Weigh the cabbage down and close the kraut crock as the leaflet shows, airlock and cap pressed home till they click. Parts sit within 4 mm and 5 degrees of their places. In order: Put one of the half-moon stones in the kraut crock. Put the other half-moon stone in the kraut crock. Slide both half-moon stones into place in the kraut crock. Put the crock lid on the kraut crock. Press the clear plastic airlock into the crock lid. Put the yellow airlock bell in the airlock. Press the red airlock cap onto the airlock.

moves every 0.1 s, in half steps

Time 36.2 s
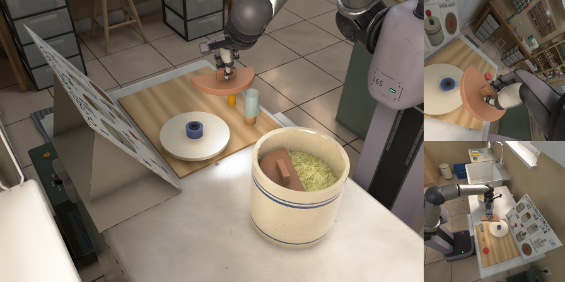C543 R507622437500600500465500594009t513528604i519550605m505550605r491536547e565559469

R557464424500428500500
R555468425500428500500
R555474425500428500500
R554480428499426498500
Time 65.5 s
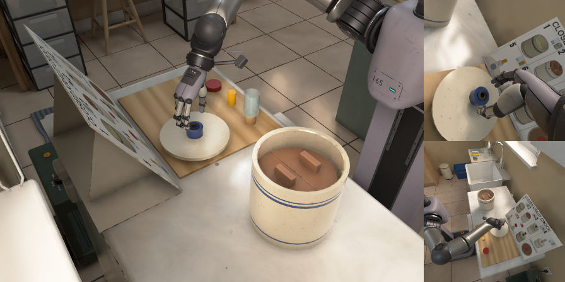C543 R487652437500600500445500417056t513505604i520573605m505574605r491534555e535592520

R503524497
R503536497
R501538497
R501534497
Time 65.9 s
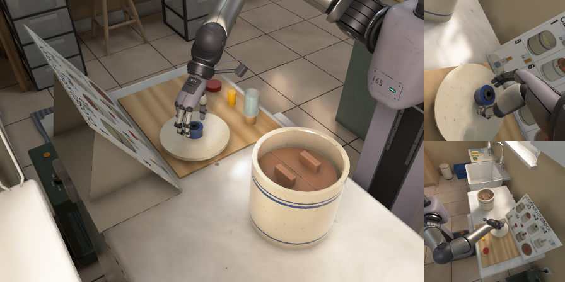C543 R487658436500600500445500417056t513505604i520573605m505574605r491534555e534593519

R502526499
hold
hold
hold
Rt500505500i500496500m500496500
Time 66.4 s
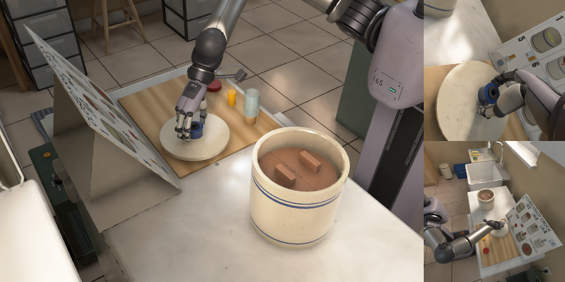C543 R487661437500600500444500417056t513505604i520573605m505574605r491534555e533593519

R502500499t500506500i500495500m500495500
Ri500495500m500495500
Rt500505500i500495500m500495500
Rt500504500i500495500m500495500
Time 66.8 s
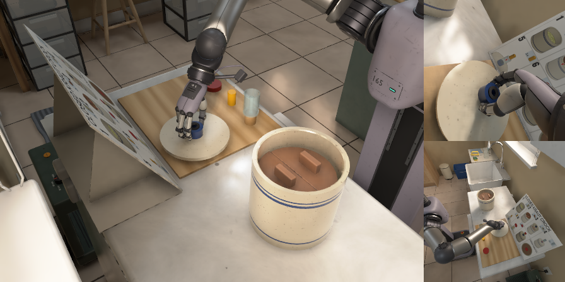C543 R487661437500600500445500417043t513511604i519567605m505567605r491534555e533593519

Rt500504500i500495500m500495500
Rt500504500i500495500m500495500
Rt500504500i500498500m500495500
Rt500503500m500499500
Rt501511498i500495499m500496498r500500499
Rt501518496i499491498m500492497r500500497
Rt501520496i499490498m500491497
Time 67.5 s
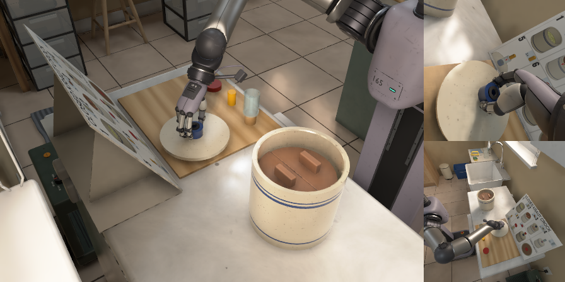C543 R487661437500600500445500417036t513515604i520563605m505563605r491534554e533593519

Rt501520496i499489498m500489497
Rr500500498
Rr500500498
Rr500500498
hold
Rr500501498
R502494499
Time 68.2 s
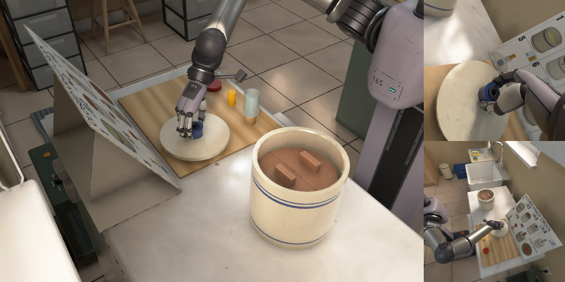C543 R487661437500600500444500417035t513515604i520563605m505563605r491534549e533593519

R501476497
R503454497r500501498
R511420488500498500500
R519396481500496500500e514476504
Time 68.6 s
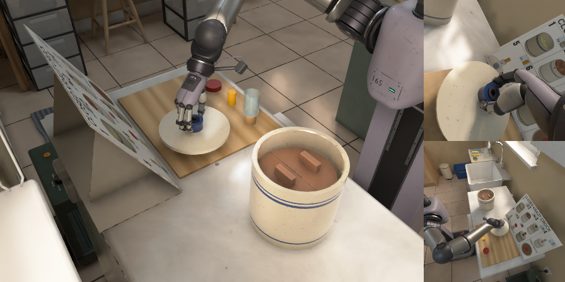C543 R488653436500600500445500416035t513515604i520562605m505563605r491535547e534591519

R532384469501490502500e513472496
R539384460501488502500
R549390450500484500500
R555394442500484500500
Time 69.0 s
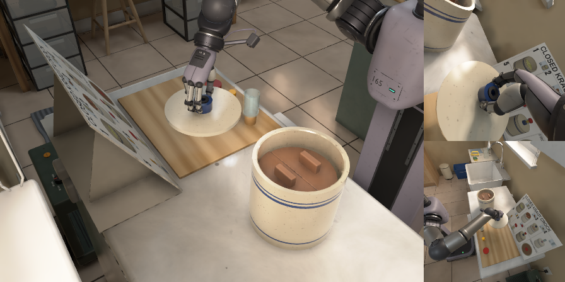C543 R494634428500600500452500412035t513515605i520562605m505562605r491535547e536586517

R559400436500482500500
R564406433500480500500
R571420426500478500500
R576436418500476500500e503476444
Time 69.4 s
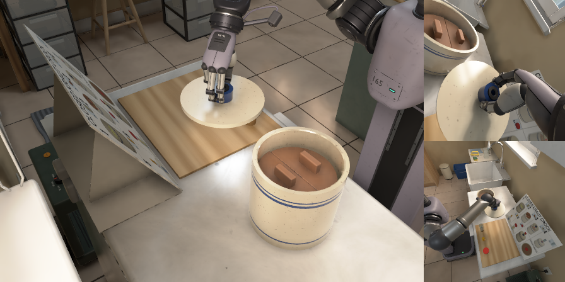C543 R505619416500600501463500407035t513515605i520562605m505562605r491535547e538579509

R581456412500474500500
R584472409500472500500
R587482406498472501500
R589488406498472501500
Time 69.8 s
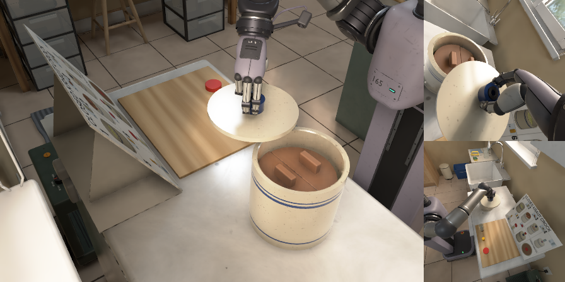C543 R520615400500600500479500402035t513515605i520562605m505562605r491535547e539575497

R588492408497474499500
R581494414500474500500e505502425
R572498424500478500500e505506431
R559502436500480500500e506508441
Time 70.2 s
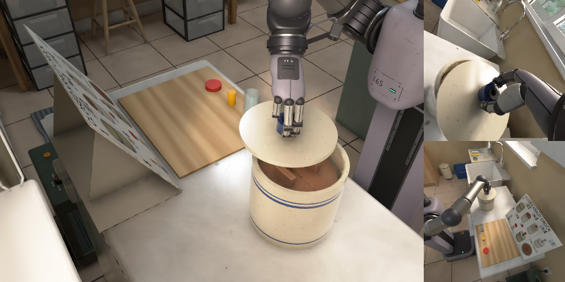C543 R533614385500600501494501400035t513515605i520562605m505562605r491535547e540575483

R543512457498486501500
R529518474
R515514489498496501500
hold
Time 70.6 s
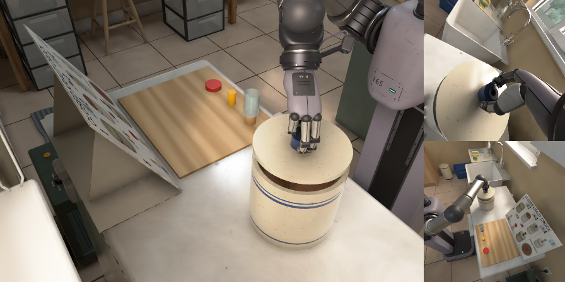C543 R537617380500600500499500400035t513515605i520562605m505562605r491535547e540575478

hold
R504496501
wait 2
R502500499
R504506499
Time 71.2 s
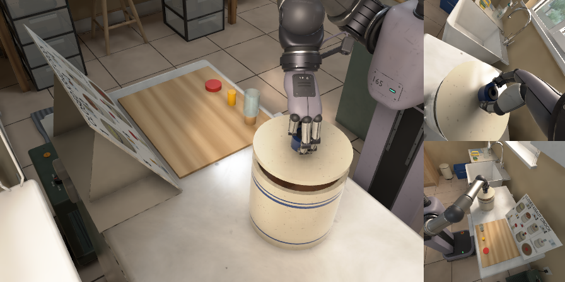C543 R538618380500600500499500400035t513515605i520562605m505562605r491535547e540576478

R504512499t502521495m500491498r500501500
R504512501
R503512501
R503512501
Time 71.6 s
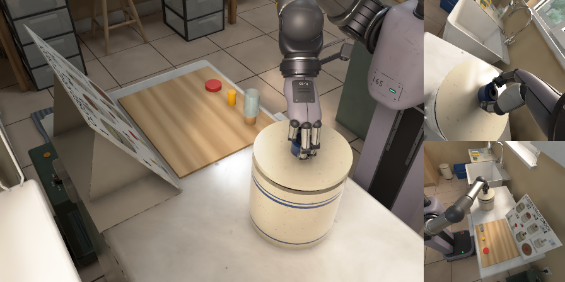C543 R538621380500600500499500400035t513515604i520563605m506563605r491536547e540576477

R503512501
R503510501
R503504501
hold
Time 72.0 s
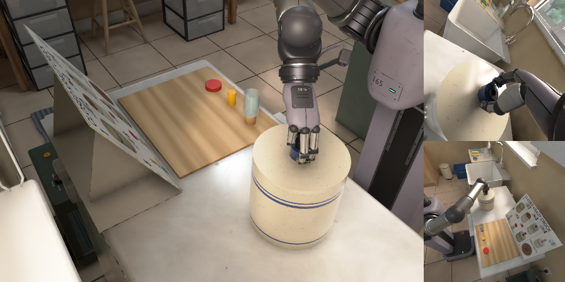C543 R538623380500600500499500400035t513515604i520563605m506563605r491536547e539577477

hold
R504502499t501510498i499495499m500495499
Rt500499500i500499500m500499500
Rt500499500i500502500m500502500
Rt500498500i500503500m500503500
R503500501t500497500i500504500m500504500
Rt500494500i500506500m500507500r500499502
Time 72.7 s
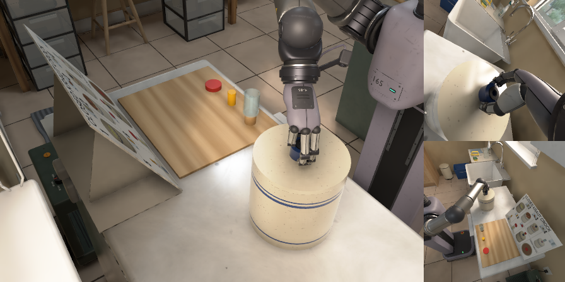C543 R538624380500600500499500400041t513512604i520566605m506566606r491536547e539577477

Rm500505500r500498505
Rt500497500r500498506
Rr500499505
Rr500499504
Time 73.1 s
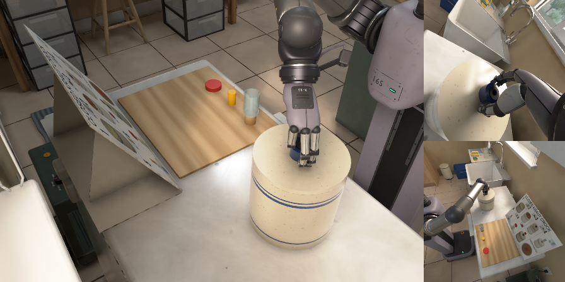C543 R538624380500600500499500400050t513508605i520570605m506570606r491534553e539577477

hold
hold
R502478499
R501456504t500498500i500502500m500502500
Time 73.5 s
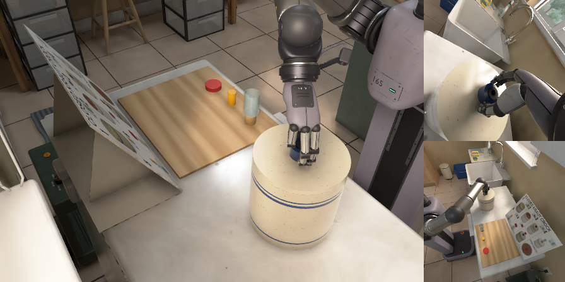C543 R538622380500600500499500400050t513508604i520570605m506571606r491533555e540576477

R497440524500498500500
R492442551500494500500i500502500
R483460583500492500500e483504577
R478482606502490499500
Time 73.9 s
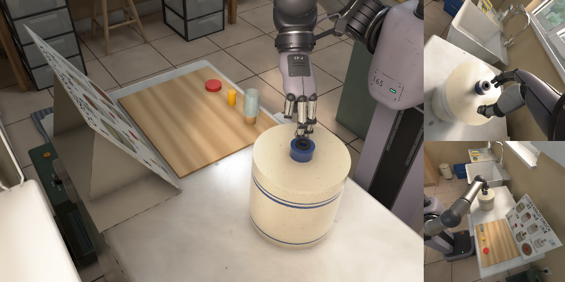C543 R536613390500600499503499400054t512506604i520572605m506572606r491533555e539575485

R474504620502488499500
R475516622502486499500
R476526619500488500500
R475532618500488500500
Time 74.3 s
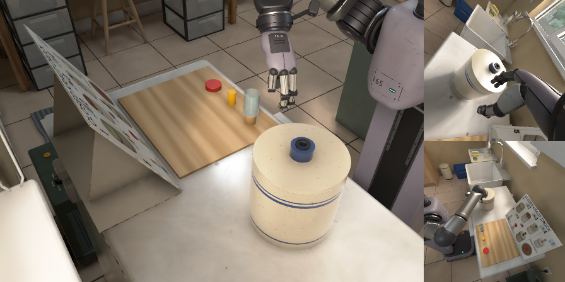C543 R531616411500600499510499401054t512506604i520572605m506572606r491533555e536580505

R477538617502488499500
R477540615502488499500e503562600
R477540615502488499500e508568596
R476540613502488499500
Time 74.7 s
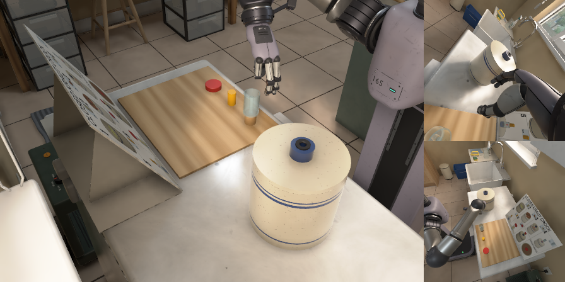C543 R526623432500600499517499402054t512506604i520572605m506572606r491533555e537590524

R479544608502488499500
R480548599502490499500
R484554579502492499500
R489558556502494499500
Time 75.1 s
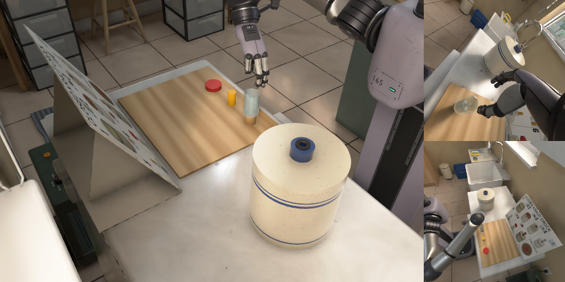C543 R523632449500600499523499403054t512506604i520572605m506572606r491533555e541602537

R494554532
R499546515
R499528504
hold
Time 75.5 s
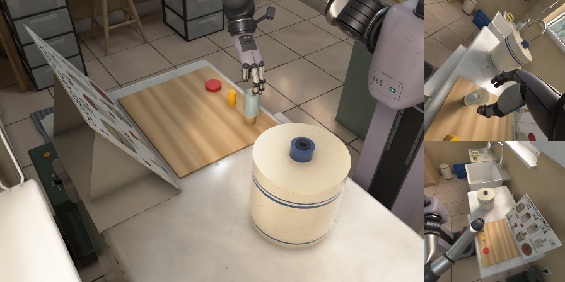C543 R522640452501600500524500403054t512506604i520572605m506572606r491533555e543607541

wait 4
R501498497
hold
hold
R503514495
R503530495
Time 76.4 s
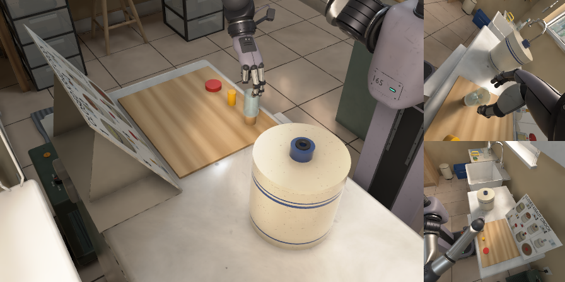C543 R522641452500600500524500403054t512506604i520572605m506572606r491533555e543607541

R503546495
R501550497
R501544497
R502534499
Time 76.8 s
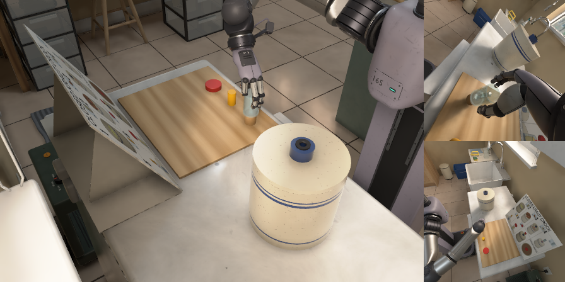C543 R522649452501600500524500403054t512506604i520572605m506572606r491533555e543609541

hold
R502508499
hold
Rt500504500i500496500m499496500
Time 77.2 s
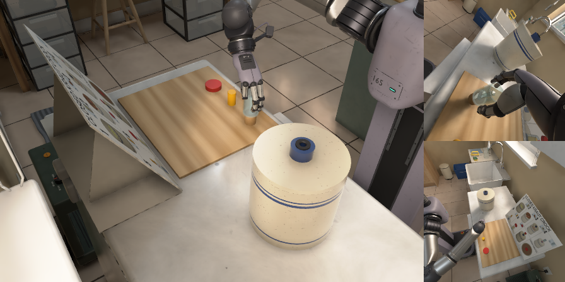C543 R522651452500600500524500403054t512506604i520572605m506572606r491533555e543609541

Rt500505500i500495500m499495500
R499500498t500505500i500495500m500495500
Rt500505500i500495500m500495500
Rt500504500i500495500m500494500
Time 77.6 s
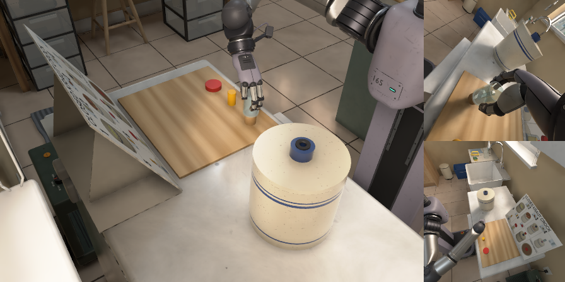C543 R522651452501600500524500403042t513512605i520566605m505566606r491533555e543609541

Rt500504500i500495500m500494500
Rt500504500i500495500m500494500
Rt500504500i500495500m500494500
Rt500500499i500499500m500499500
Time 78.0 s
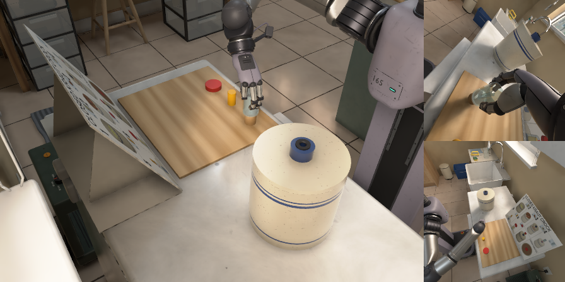C543 R522651452501600500524500403035t513513605i520561606m505560606r491533555e543609541

Rt500507499i499498499m500497498
Rt501514498i499495499m500495498r500500498
Rt501519497i499492499m500492497
Rt501517497i499492499r500500497
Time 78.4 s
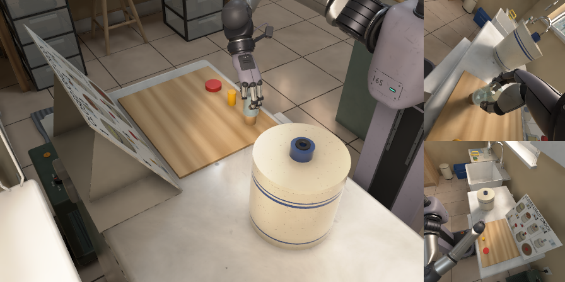C543 R522651452501600500524500403033t513516604i520562605m505561605r491533553e543609541

Rt501517496i499490498m500490497
Rr500500498
Rr500500498
Rr500500498
hold
R502496499r500501498
R502478499
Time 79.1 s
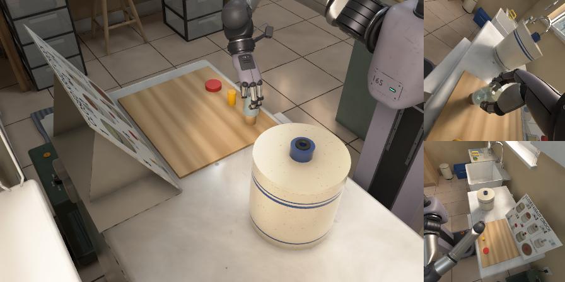C543 R522651452501600500524500403033t512515604i520561605m505560605r491534550e543609541

R503454497
R503424495t502518496r500501498
R504404486
R507392470
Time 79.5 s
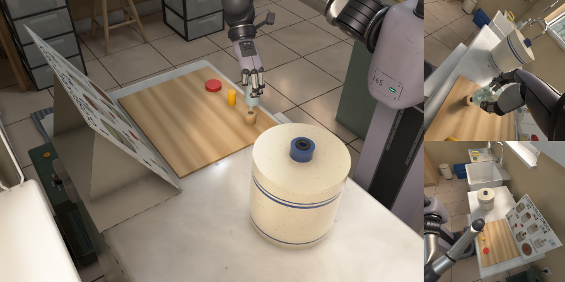C543 R522640451500600500524500403033t513515604i520561605m505560605r491535547e543606540

R513392449e479446454
R517400429
R520410413
R523420402
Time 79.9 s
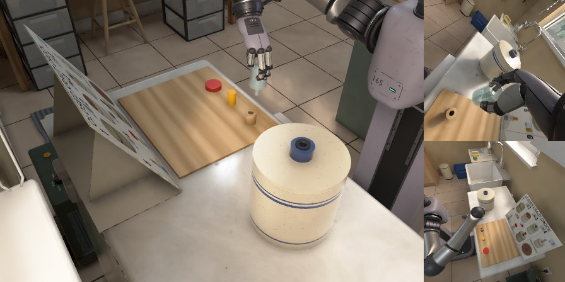C543 R524622440500600500524500403033t513515604i520561605m505560605r491535547e539595530

R525426397
R526430395
R526434395
R526436393
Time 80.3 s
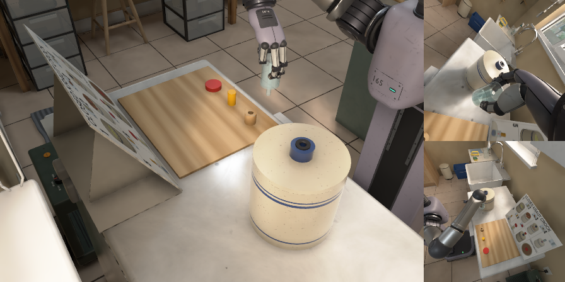C543 R528611424501600501524500403033t513515604i520561605m505560605r491535547e536583513

R527438390e505458393
R528446388
R528454386
R528468386
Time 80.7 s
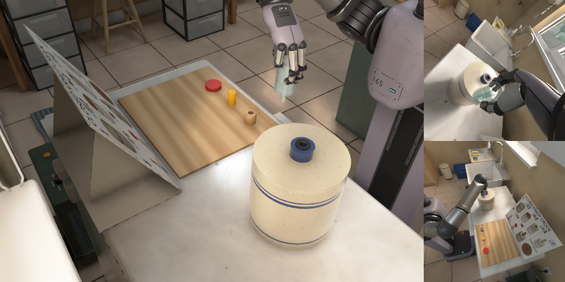C543 R533600402501600501524500403033t513515604i520561605m505560605r491535547e538576494

R528480388
R526494399
R521506415
R514518441
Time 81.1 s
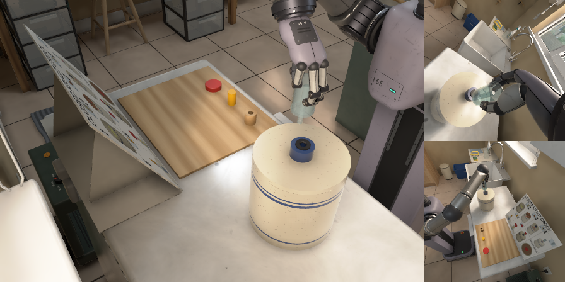C543 R537598384501600501524500403033t513515604i520561605m505560605r491535547e542574476

R509524463
R505518484
hold
hold
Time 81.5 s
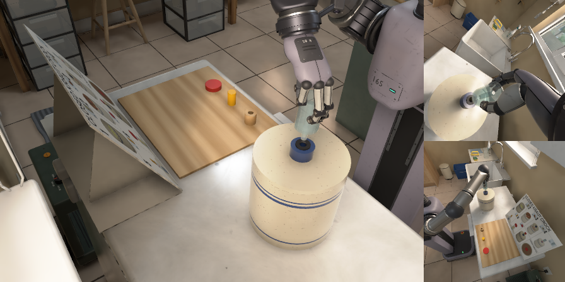C543 R538601379501600500524500403033t513515604i520561605m505560605r491535547e543575472

hold
hold
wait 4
R503502501501498497500
R501504504505498490500
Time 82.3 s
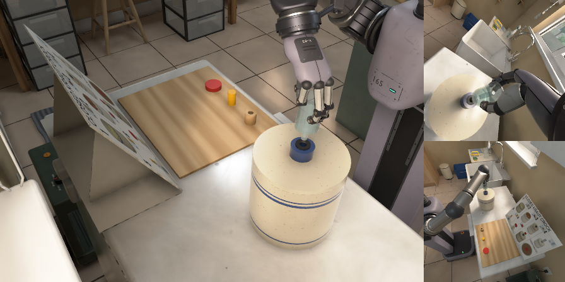C543 R538601379501600500524500403033t513515604i520561605m505560605r491535547e543575472

R502508506506500485500
R501510504506500487500
R503512501504500492500
R503512501
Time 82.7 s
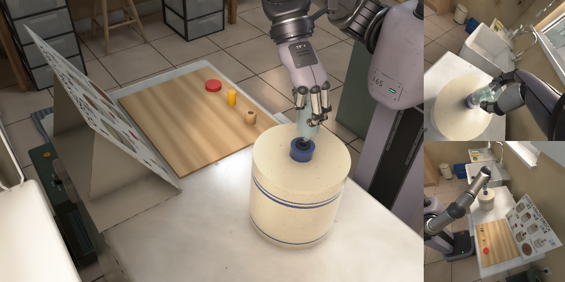C543 R538603380508600504525501403033t513515604i520561605m505560605r491535547e541577471

R503512501
R503512501
R502512499e490510501
R502516499
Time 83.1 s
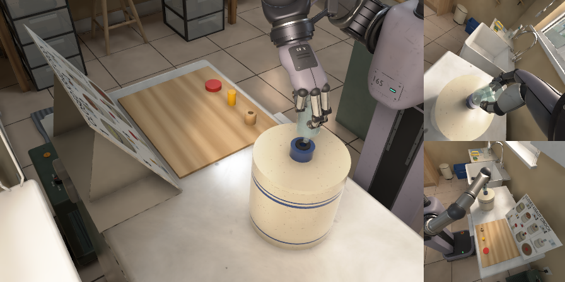C543 R538604380508600503525501403032t513515604i520561605m505560605r491535547e541578471

R499498498t501518496m499492498r500501500e504498499
R499498498
hold
hold
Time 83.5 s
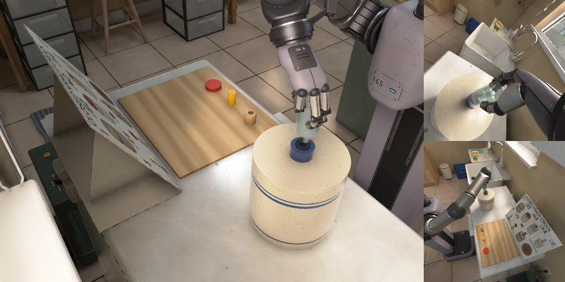C543 R538604380509600504525501403032t513515604i520561605m505560605r491536547e541577471

hold
hold
R502494499
R502490499
R502488499
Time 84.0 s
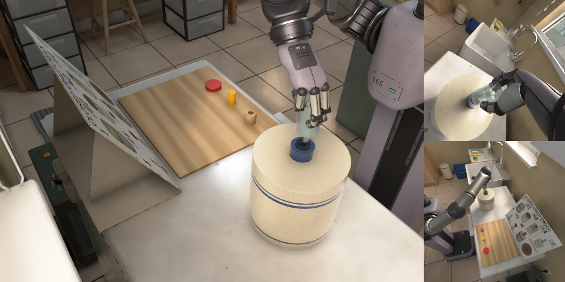C543 R538603380509600504525502403032t513515604i520561605m505560605r491536547e541577471

hold
hold
hold
hold
R506500498497500505500
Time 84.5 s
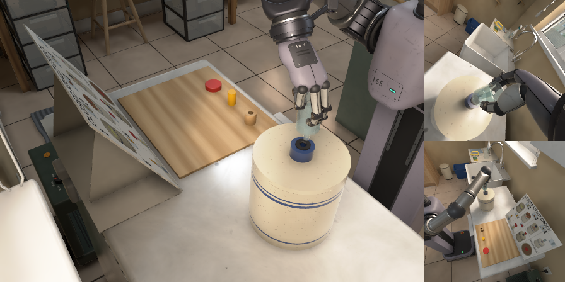C543 R538603380508600504525501403032t513515604i520561605m505560605r491536547e542577471

R510500497494500515500
R510502497493500517500
R508506499
R504510499497500505500
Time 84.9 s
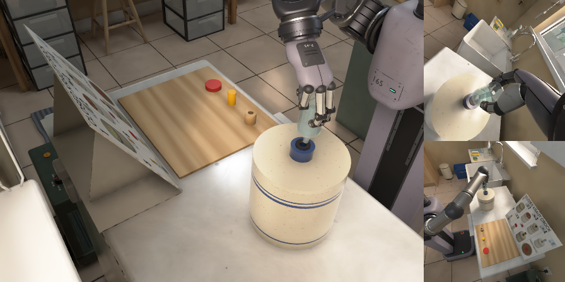C543 R539604380501600500525500403032t513515604i520561605m505560605r491536547e542575473

R502512499
R500512500
R502514499t500518496
R502498499
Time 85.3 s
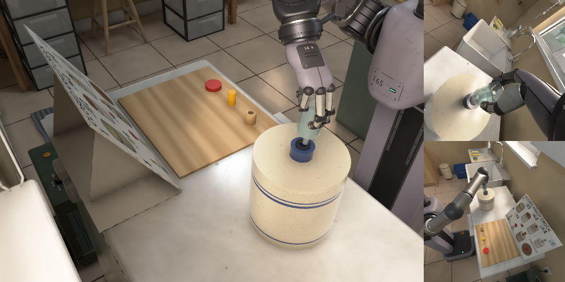C543 R539604380500600499524499403032t512515604i520561605m505560605r491536547e542575474

hold
hold
hold
R502500499
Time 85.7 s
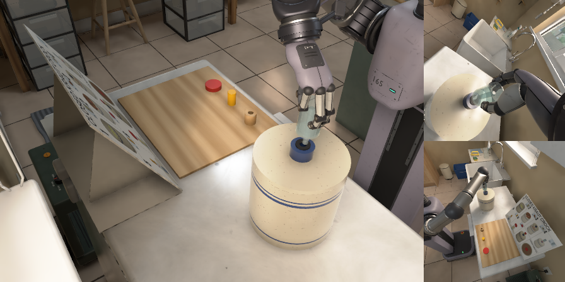C543 R539604380500600500525500403032t511515604i520561605m505560605r491536547e542575473

hold
hold
R502494499t503517497
R502486499
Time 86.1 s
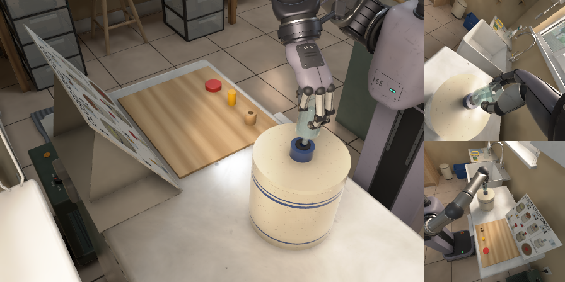C543 R539604380500600500525500403033t512515604i520561605m505560605r491536547e542575473

R502486499
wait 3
R502498499
R502500499
R499504498
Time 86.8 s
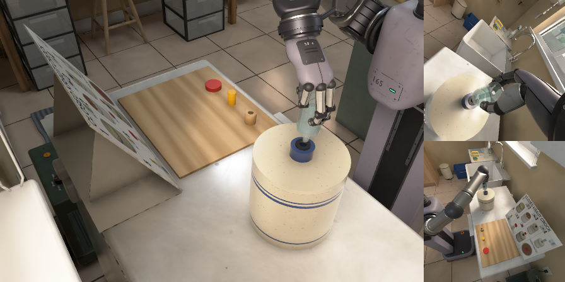C543 R539602380500600500525500403033t512515604i520561605m505560605r491536547e543575473

R499508498
R499510498
R502510499
R502510499
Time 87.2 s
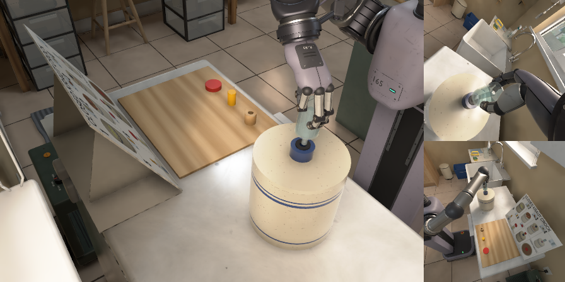C543 R538604379500600500525500403033t512515604i520561605m505560605r491536547e542575473

R502512499
R502512499
R502512499
R503510501
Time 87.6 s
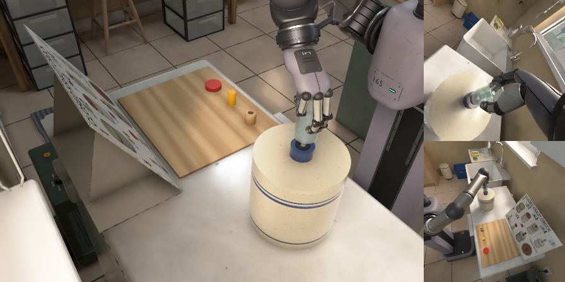C543 R538606379500600500525500403033t512515604i520561605m505560605r491536547e542576473

R503510501
R502512499
R502512499
R502512499
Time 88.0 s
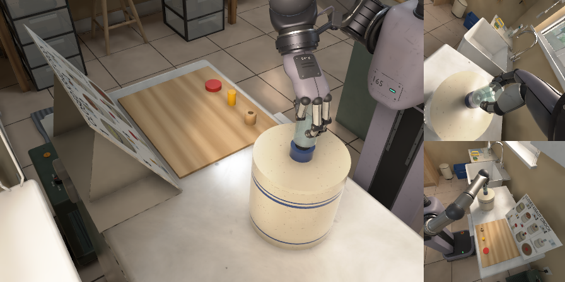C543 R538608379500600500525500403033t512515604i520561605m505560605r491536547e541576474

hold
Rt501518496
hold
hold
